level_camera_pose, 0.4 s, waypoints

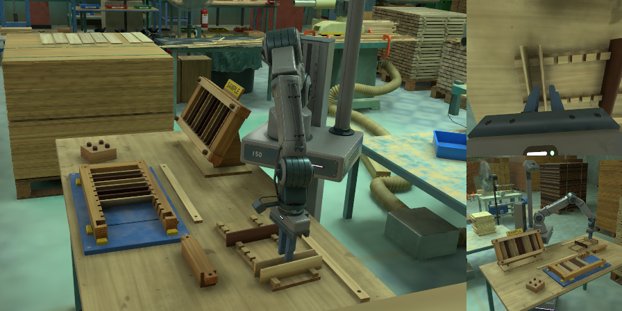R 161 694 1174, -2 100 5, -45 -5 89, 20. Base. Camera 754, 1 35 94, 100 -4 0
R540673543498600505455495589020 B500500500

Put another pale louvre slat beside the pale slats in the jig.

R540677543
